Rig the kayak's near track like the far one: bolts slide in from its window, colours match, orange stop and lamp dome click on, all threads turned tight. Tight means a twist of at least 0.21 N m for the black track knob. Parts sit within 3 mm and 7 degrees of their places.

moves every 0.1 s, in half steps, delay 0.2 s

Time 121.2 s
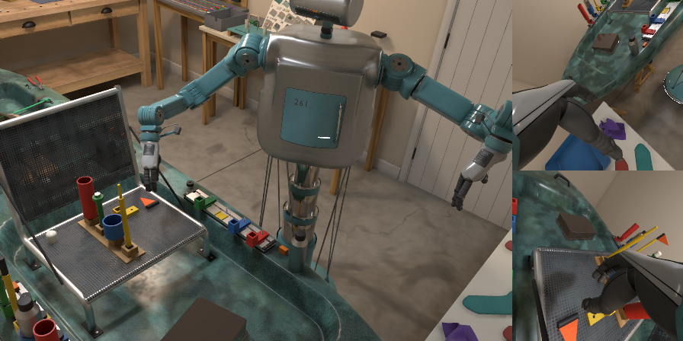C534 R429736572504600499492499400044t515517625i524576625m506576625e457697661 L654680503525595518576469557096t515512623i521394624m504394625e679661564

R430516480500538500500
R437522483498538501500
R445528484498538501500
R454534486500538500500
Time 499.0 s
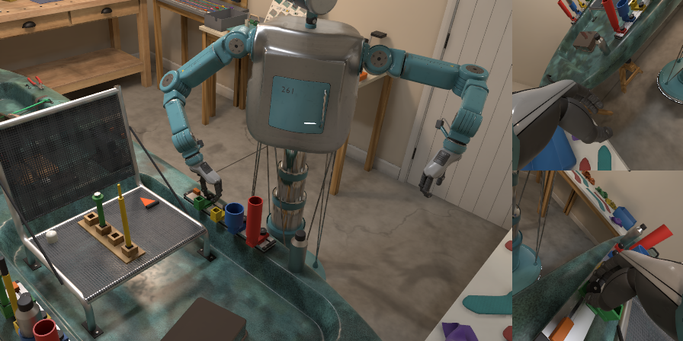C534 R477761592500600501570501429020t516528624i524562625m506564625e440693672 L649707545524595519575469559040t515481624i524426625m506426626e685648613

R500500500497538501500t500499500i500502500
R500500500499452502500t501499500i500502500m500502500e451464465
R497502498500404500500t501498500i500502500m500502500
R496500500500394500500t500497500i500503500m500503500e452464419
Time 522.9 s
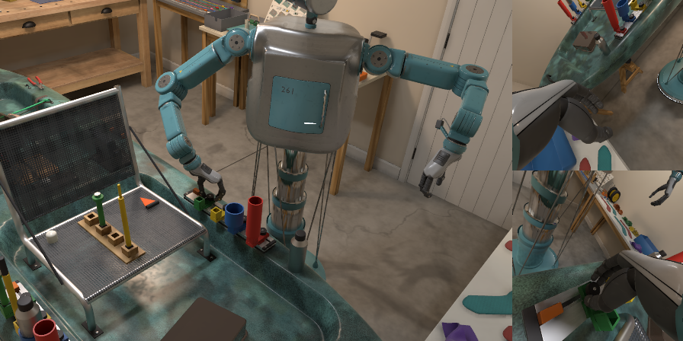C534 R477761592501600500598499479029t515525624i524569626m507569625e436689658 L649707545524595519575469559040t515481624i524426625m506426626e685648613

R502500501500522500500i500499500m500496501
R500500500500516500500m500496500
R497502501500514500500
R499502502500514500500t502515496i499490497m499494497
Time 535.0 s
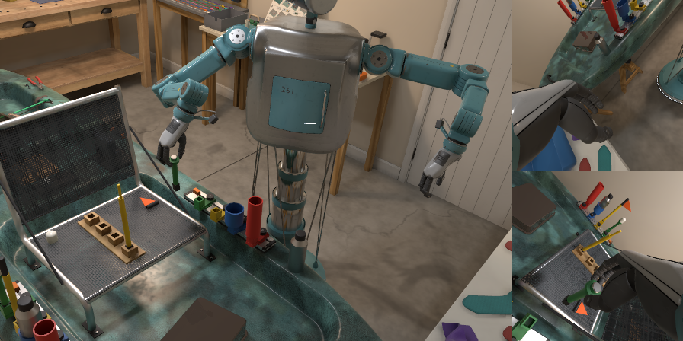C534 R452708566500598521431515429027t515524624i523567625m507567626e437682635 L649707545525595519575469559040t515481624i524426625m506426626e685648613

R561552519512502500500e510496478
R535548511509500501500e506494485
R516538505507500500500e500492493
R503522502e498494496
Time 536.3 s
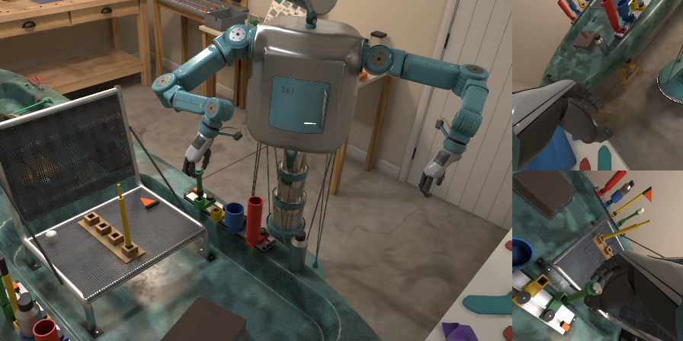C534 R468722572500595532431523431027t515524624i523567625m507567626e438679629 L649707545524595519575469559040t515481624i524426625m506426626e685648613

R501512498
R501506494
R504504489
R504502489
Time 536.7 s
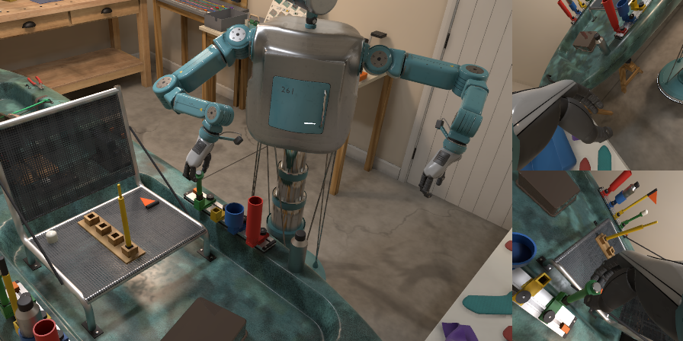C534 R468725572498594533433523430027t515524624i523567625m507567626e439680629 L649707545525595519575469559040t515481624i524426625m506426626e685648613

R504502493496500500500
R501500505489500498500
R501498519484500500500
R499498525481500501500
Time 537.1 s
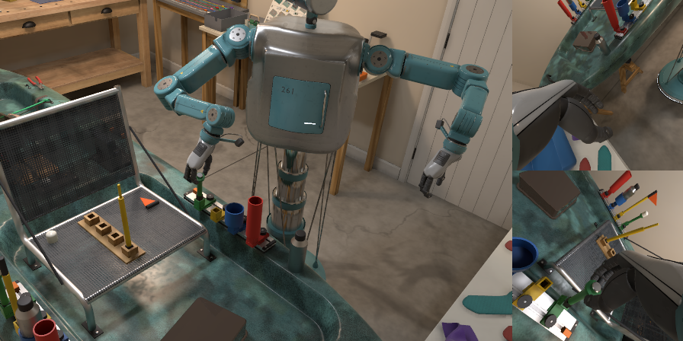C534 R469725570498595531433522429027t515524624i523567625m507567626e440680628 L649707545524595519575469559040t515481624i524426625m506426626e685648613

R497500526482500499500
R497502526480500498500
R497506529480500498500
R496508530482500499500
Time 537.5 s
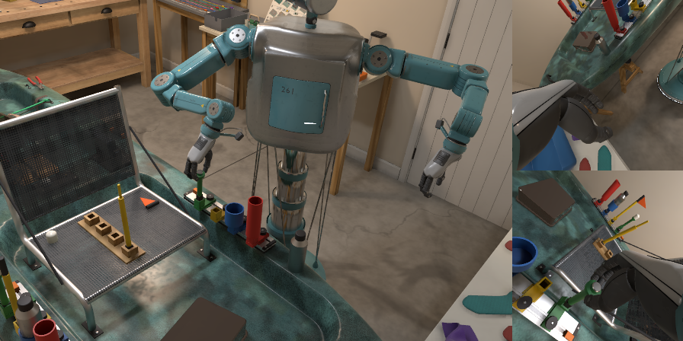C534 R469725575499599516433511427027t515524624i523567625m507567626e434680638 L649707545524595519575469559040t515481624i524426625m506426626e685648613

R496508530482500499500
R497512529487502499500
R498518524491504499500
R497518512496504500500
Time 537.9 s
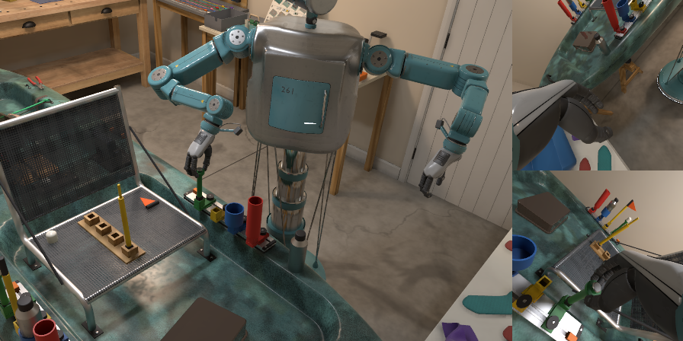C534 R468727581500600504433503426027t515524624i523567625m507567626e431679647 L649707545524595519575469559040t515481624i524426625m506426626e685648613

R498514503
R500508500
hold
hold
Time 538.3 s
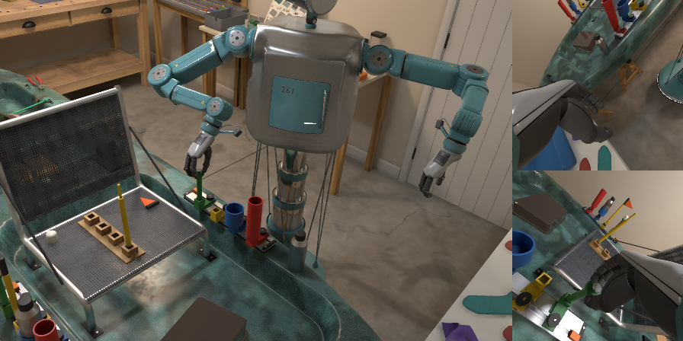C534 R468730582500600501432501427027t515524624i523567625m507567626e430679650 L649707545524595519575469559040t515481624i524426625m506426626e685648613

E502500
E517503
E545508
E579515
E608520
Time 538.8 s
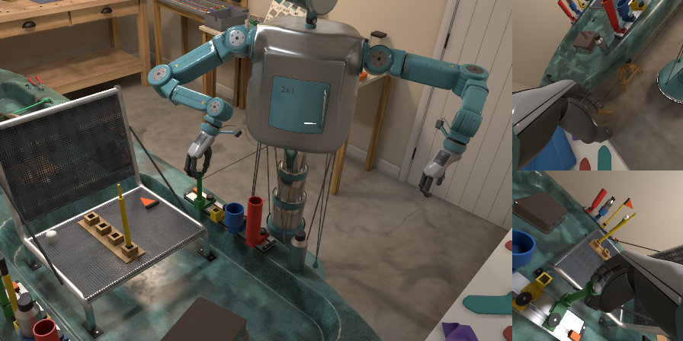C534 R468730582500600502432501427027t515524624i523567625m507567626e431680649 L649707545524595519575469559040t515481624i524426625m506426626e685648613

E628524
E633525
E624523
E601519
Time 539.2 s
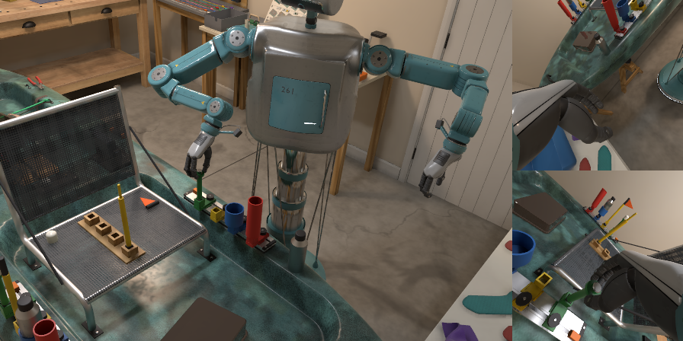C534 R468730582500600502432501427027t515524624i523567625m507567626e431680649 L649707545524595519575469559040t515481624i524426625m506426626e685648613

E568512
hold
hold
hold
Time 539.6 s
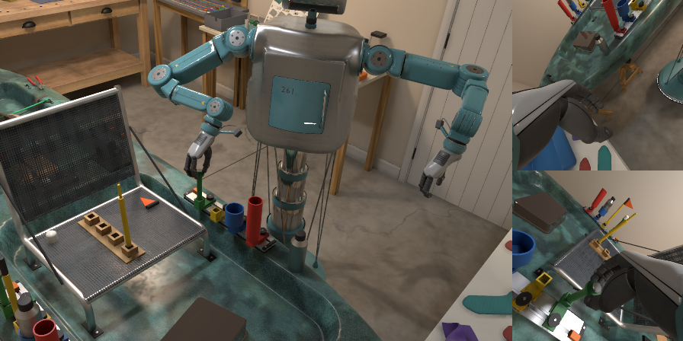C534 R468730582500600502432501427027t515524624i523567625m507567626e431680649 L649707545524595519575469559040t515481624i524426625m506426626e685648613

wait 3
Ri500495499
Rt501505499i500498499m499497499
Rt500499500i499500500m500501500
Ri499501500
Rt500499500i500502500m500502500
Rt500498500i500503500m500502500
Rt500497500i500504500m500503500
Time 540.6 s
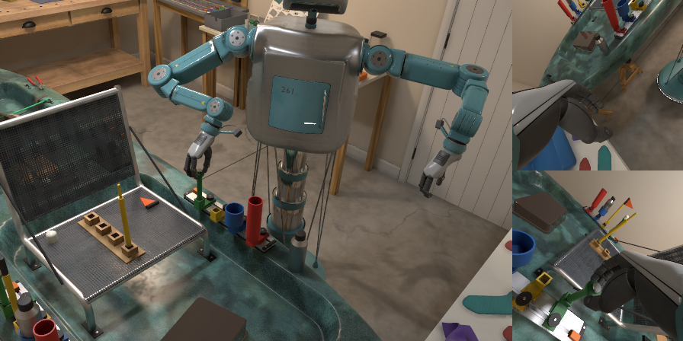C534 R468730583500600502432501427031t515522624i523568625m507568626e431680649 L649707545524595519575469559040t515481624i524426625m506426626e685648613

Rt500494500i500507500m500508500
R500500500t500496500
hold
hold
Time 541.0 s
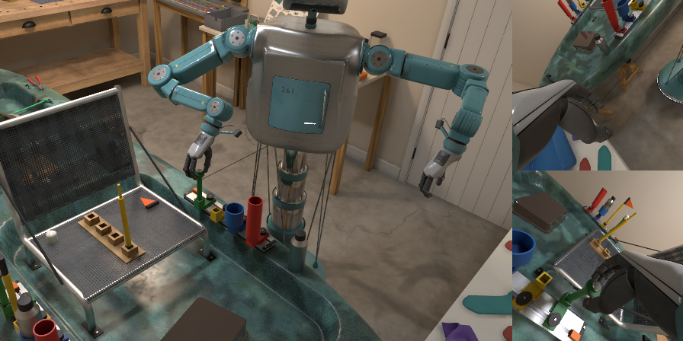C534 R468730583500600502432501427043t515518624i523575625m507576626e431680650 L649707545524595519575469559040t515481624i524426625m506426626e685648613

hold
hold
R500490500
R500472500
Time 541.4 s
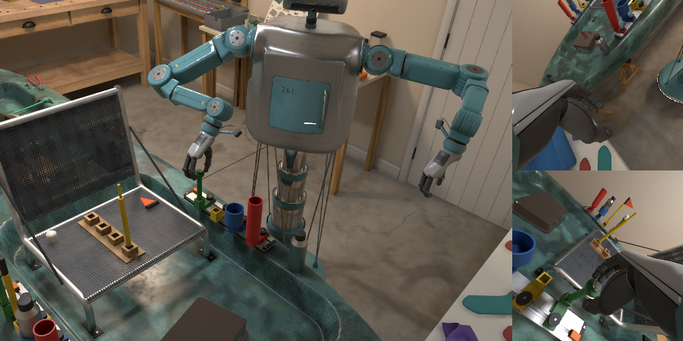C534 R468730583500600502432501427044t514517624i523576625m507577626e431680650 L649707545524595519575469559040t515481624i524426625m506426626e685648613

R502456498498496500500t501498500i500502500m500501499
R506446496498492500500
R523444482500482500500m500501500e498482474
R547450464500472500500
